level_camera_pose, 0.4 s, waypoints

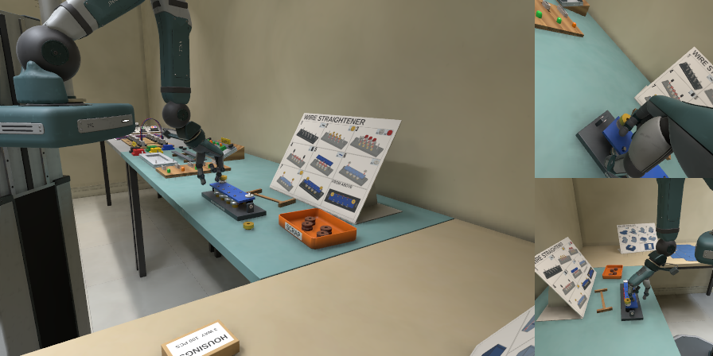R -177 260 1044, 0 100 0, 74 0 67, 22, tips 15 18 124, 16 68 124, 6 43 74. Base. Camera 331, 0 24 97, 100 0 0
R456565511500600500574500567022t500500500i500500500m500500500 B500500500

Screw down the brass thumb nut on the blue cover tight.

R455565516500600500572500570025i501507501
